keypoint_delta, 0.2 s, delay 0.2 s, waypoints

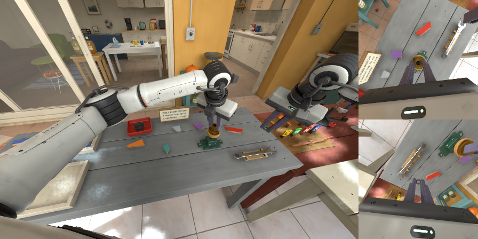R 353 343 338, 7 95 30, -68 -17 72, 16. L 157 370 374, 23 94 24, 73 0 -68, 26. Base. Head 13 42. Camera 504, 0 67 75, 100 0 0

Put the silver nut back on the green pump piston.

R499499501497500503505503494 L500519500497499503503499497 B499500500 E496499
